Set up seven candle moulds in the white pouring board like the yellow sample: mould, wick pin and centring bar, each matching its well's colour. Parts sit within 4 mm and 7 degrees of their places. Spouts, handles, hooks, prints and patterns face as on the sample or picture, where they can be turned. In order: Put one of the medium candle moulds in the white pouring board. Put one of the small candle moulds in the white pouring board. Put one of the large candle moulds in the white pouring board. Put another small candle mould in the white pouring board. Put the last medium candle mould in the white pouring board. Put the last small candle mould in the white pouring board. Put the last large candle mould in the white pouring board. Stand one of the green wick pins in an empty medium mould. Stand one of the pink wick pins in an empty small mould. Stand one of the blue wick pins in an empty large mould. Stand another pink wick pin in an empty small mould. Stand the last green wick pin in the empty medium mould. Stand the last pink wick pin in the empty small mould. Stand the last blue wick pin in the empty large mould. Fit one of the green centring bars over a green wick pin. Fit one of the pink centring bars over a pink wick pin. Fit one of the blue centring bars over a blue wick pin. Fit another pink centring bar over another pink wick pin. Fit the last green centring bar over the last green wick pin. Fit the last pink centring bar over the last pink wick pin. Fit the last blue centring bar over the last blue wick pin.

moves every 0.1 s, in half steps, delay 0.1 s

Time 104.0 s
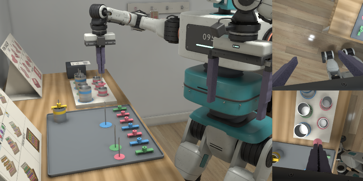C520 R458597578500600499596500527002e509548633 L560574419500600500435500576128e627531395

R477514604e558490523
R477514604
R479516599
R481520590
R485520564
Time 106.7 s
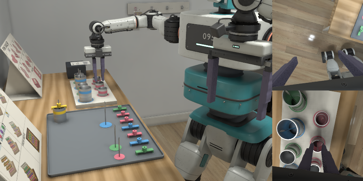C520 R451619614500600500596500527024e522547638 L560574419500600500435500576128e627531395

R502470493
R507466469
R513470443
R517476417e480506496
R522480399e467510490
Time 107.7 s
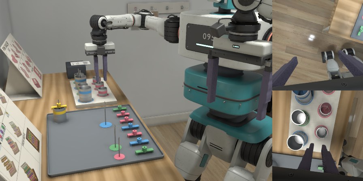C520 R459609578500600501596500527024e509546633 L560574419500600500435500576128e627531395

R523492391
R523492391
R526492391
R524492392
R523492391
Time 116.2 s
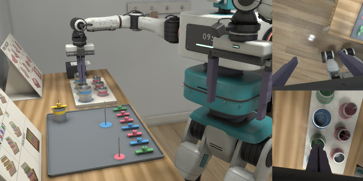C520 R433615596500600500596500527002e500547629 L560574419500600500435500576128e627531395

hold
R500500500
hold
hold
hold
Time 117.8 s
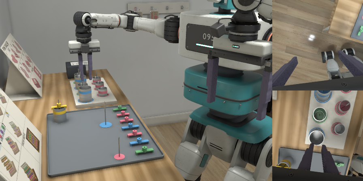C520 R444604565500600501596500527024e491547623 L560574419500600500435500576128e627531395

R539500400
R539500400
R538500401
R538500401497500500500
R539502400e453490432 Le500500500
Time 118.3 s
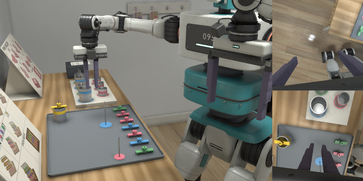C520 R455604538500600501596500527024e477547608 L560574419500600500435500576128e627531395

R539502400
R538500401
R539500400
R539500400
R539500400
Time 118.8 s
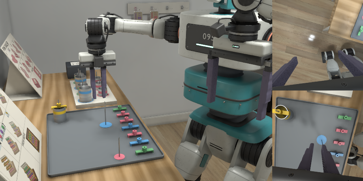C520 R465604510500600501596500527024e465545585 L560574419500600500435500576128e627531395

R538500401
R538500401e488488400
R538502401e495490399 Le503498500
R538500401
R539504400
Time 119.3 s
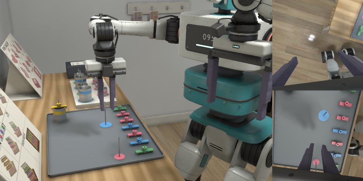C520 R474604486500600501596500527024e462543562 L560574418500600500435500576128e627531395

R538508401
R535514407
R531518418
R523522442
R513524467
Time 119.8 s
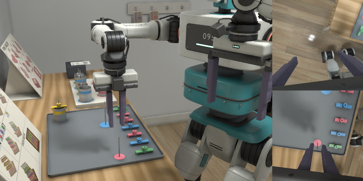C520 R483608461500600501596500527024e467544536 L560574418500600500435500576128e627531395

R505516488
hold
hold
hold
hold
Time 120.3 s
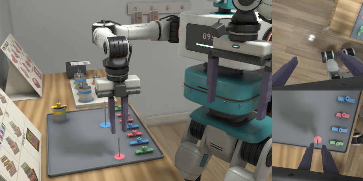C520 R484611459500600500596500527024e468546532 L560574419500600500435500576128e627531395

R499512501
R499526501
R500538503
R500544503
R500536500
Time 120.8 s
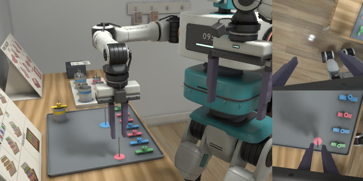C520 R484617459500600500596500527024e468548532 L560574419500600500435500576128e627531395

R500524500
hold
hold
R500500500500500500476
hold
hold
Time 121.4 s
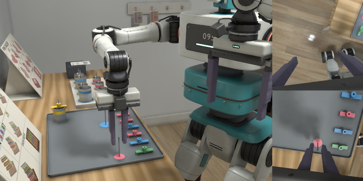C520 R484621459500600500596500527024e468551532 L560574419500600500435500576128e627531395

hold
hold
hold
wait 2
R500484500
R500464500
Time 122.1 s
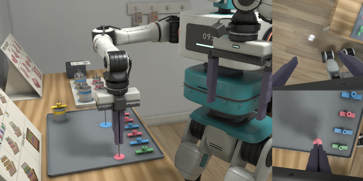C520 R484621459500600500596500527002e468551532 L560574419500600500435500576128e627531395

R499438499
R499418501
R498410507
R496416517
R491430543
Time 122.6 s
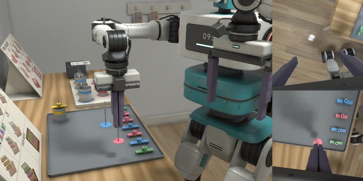C520 R484601460500600500596500527002e468541534 L560574419500600500435500576128e627531395

R485446570
R481464590
R479478599e481488592
R477492604
R477498604
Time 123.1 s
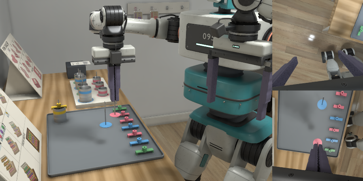C520 R480590481499600499596501527002e463537557 L560574419500600500435500576128e627531395

R479502605
R477504606
R477504606
R477504604
R477502604
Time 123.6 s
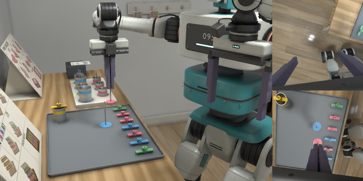C520 R474591510500600499596500527002e466541586 L560574419500600500435500576128e627531395

R479502605
R477504604
R477504604
R477502604
R477502604
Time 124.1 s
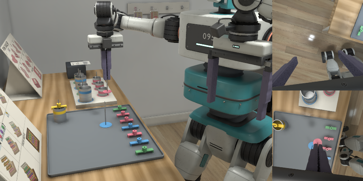C520 R469591536500600499596500528002e477544608 L560574419500600500435500576128e627531395

R477502604
R477504604
R477504604e572518553 Le500500500
R477506604
R478514601
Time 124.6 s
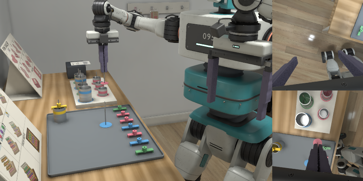C520 R463592564500600499596500527002e498548627 L560574419500600500435500576128e627531395

R479524599e570488536
R481536590e566476529 Le499496501
R483544574
R489542545
R495534521
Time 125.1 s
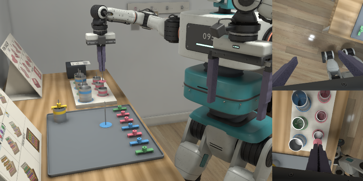C520 R458601591500600500596500527002e517546636 L560574419500600500435500576128e627531395

R500520506
hold
hold
hold
R499514499
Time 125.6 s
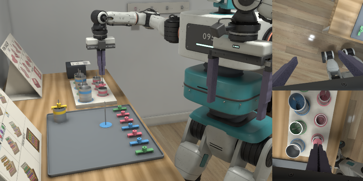C520 R458605592500600500596500527002e518546637 L560574419500600500435500576128e627531395

R499526499
R500528500
R501526501
R500536500
R501546499
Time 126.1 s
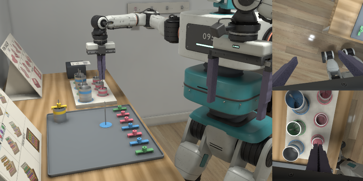C520 R458611592500600500596500527002e518545637 L560574419500600500435500576128e627531395

R500542500
R500528500500500500522e496506498
R500514500
hold
hold
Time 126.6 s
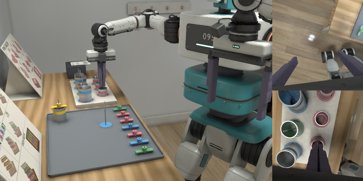C520 R458619592500600500596500527008e518546637 L560574419500600500435500576128e627531395

hold
hold
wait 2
R499484499
R500470494
R504466475
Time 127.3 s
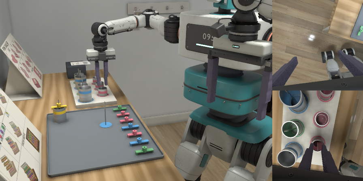C520 R458616592500600500596500527024e518545636 L560574419500600500435500576128e627531395

R507468451
R511470426
R513474407
R515478400
R515482397
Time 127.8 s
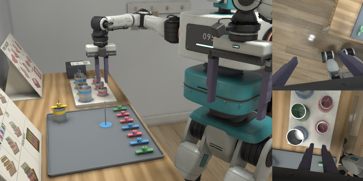C520 R460609571500600500596500527024e505545631 L560574419500600500435500576128e627531395

R515484397
R515484397
R515484397
R515486397
R515488397e428500420
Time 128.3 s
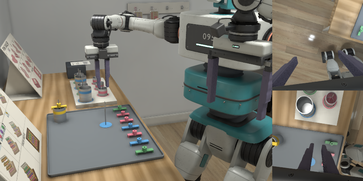C520 R464605546500600501596500527024e487547619 L560574419500600500435500576128e627531395

R515488397e435494413 Le503496500
R512492403
R512496414
R509502435
R506506459
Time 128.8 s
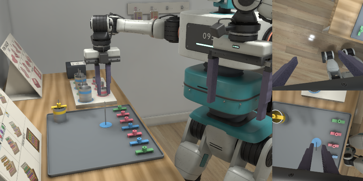C520 R467603519500600501596499527024e468546593 L560574418500600500435500576128e627530395

R504506480
hold
hold
hold
hold
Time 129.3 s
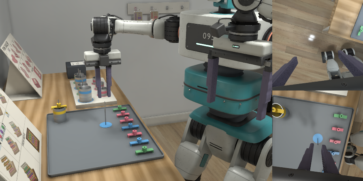C520 R468604516500600500596500527024e467547591 L560574419500600500435500576128e627530395

R500512500
R501526501
R500538503
R499542501
R500536500
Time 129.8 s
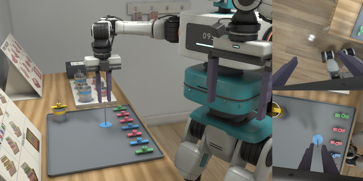C520 R468611517500600500596500527024e468549591 L560574419500600500435500576128e627530395

R500524500
hold
R500502500
R499500499500500500476
hold
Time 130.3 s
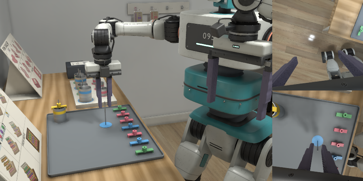C520 R468614517500600500596500527024e468550592 L560574419500600500435500576128e627530395

hold
hold
hold
hold
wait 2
R500484500
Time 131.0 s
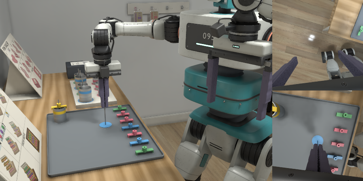C520 R468614517500600500596500527002e468550591 L560574419500600500435500576128e627530395

R498466504
R490452522
R479446546
R465448566
R457458581
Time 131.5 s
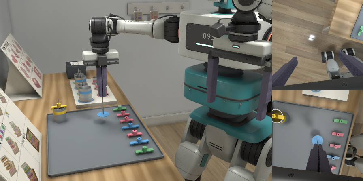C520 R463602525500600500596500528002e472547599 L560574419500600500435500576128e627530395

R456466588
R455470591
R452474594501500501500
R452476594
R451478592
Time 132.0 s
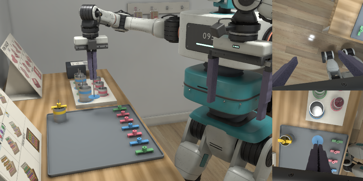C520 R451594551500600499596500528002e484546616 L560574419500600500435500576128e627530395

R453480591
R456484588
R460488581e522506521
R468496561e512506513
R480502537e508504509
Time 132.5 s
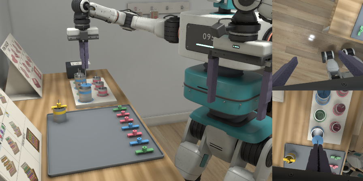C520 R441590572500600499596500528002e491546622 L560574419500600500435500576128e627530395

R491504516e503500506
Re501502501
R500500500
hold
R500502500
R500512500
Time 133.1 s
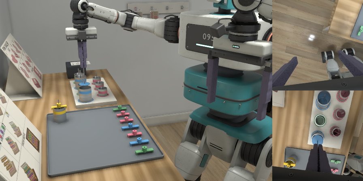C520 R439591575500600500596500528002e492546623 L560574419500600500435500576128e627530395

R500524500
R500528500
R500526500
R500538500
R500552500
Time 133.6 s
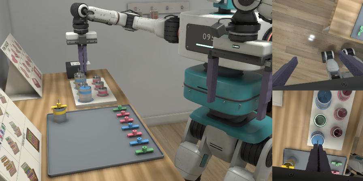C520 R439597575500600500596500528002e494547624 L560574419500600500435500576128e627530395

R500558500
R500558500
R500546500
R500530500500500500522
R500514500
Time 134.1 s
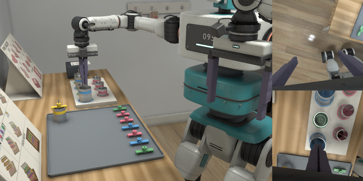C520 R439611575500600500596500527002e495546625 L560574419500600500435500576128e627530395

hold
hold
hold
hold
R500486500500500500508
R501470499
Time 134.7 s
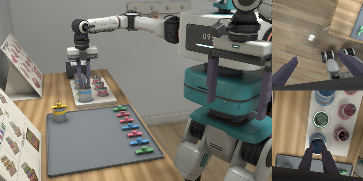C520 R439612575500600500596500527032e495546625 L560574419500600500435500576128e627530395

R504458496
R512456492
R531470483
R551488473
R569508463e514504512
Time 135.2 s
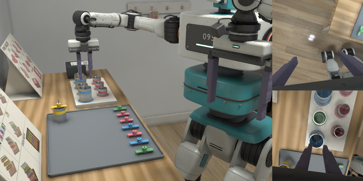C520 R444603572500600500596500528032e496546626 L560574419500600500435500576128e627530395

R579524456e512504511
R580532455e508502509
R580536455e504500504
R579542456e499500501
R577546457e492500494
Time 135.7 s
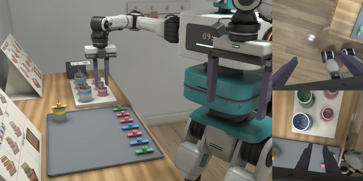C520 R463609561499600501596500527032e498547627 L560574419500600500435500576128e627530395

R570548461e486500494
R558546466e484500491
R537540478e485500489
R519532488e492500497
R507518496e499500501
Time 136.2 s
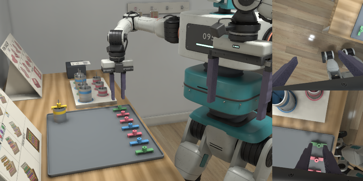C520 R480622552500600501596500527032e493547624 L560574419500600500435500576128e627530395

Re500500503
hold
hold
R500508500
R500518500
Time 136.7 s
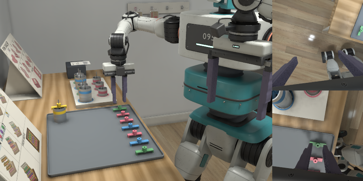C520 R480624551500600500596500527032e493547624 L560574419500600500435500576128e627530395

R500526500
R500528500
R500522500
R500516500
hold
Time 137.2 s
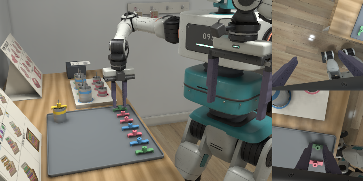C520 R480630551500600501596500527032e492547623 L560574419500600500435500576128e627530395

R500502500
hold
R500500500500500500476
hold
hold
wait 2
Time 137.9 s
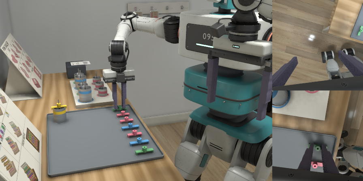C520 R480631551500600500596500527015e492547623 L560574419500600500435500576128e627530395

hold
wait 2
R500482500
R499462501
R492442510
R485430522500500500500
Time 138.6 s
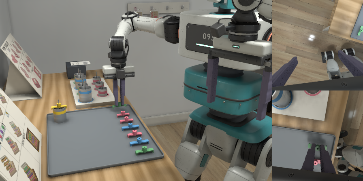C520 R480625552500600500596500527015e493547624 L560574419500600500435500576128e627530395

R471430545e545500532
R455438567e555506534
R445452579e555506531
R440466586e548504524
R437476589
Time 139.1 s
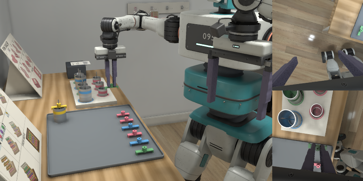C520 R469609567500600499596500528015e506547632 L560574419500600500435500576128e627530395

R437482589
R436484590
R436484590e510502505
R437484592e503504500
R437484592e495500497
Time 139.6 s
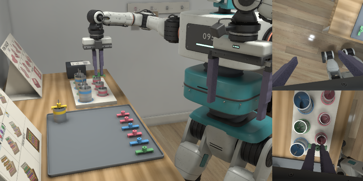C520 R451603595501600499596500528015e513547635 L560574419500600500435500576128e627530395

R436484590e485498492
R434484589
R434484589
R434484591
R434486591
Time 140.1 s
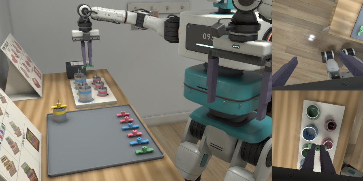C520 R434599620501600499596500527015e507546632 L560574419500600500435500576128e627530395

R434492589
R441506578
R451522565
R467532544
R482534522
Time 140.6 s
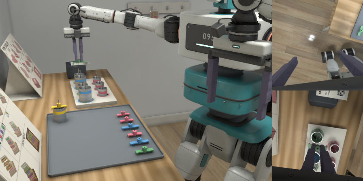C520 R421602639500600499596500527015e494545625 L559574419500600500435500576128e627530395

R493522507
hold
hold
R499514499
R497526497
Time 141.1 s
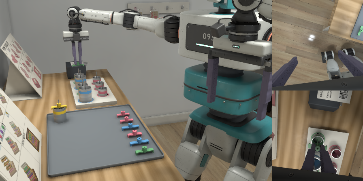C520 R420606640500600500596500527015e494545625 L560574419500600500435500576128e627530395

R499530499
R500528500
R500530500
R500532500
R500530500
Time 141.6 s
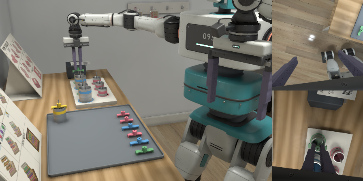C520 R420614639500600500596500527015e494546625 L560574419500600500435500576128e627530395

R499522499500500500517
R500512500
hold
hold
R500500500
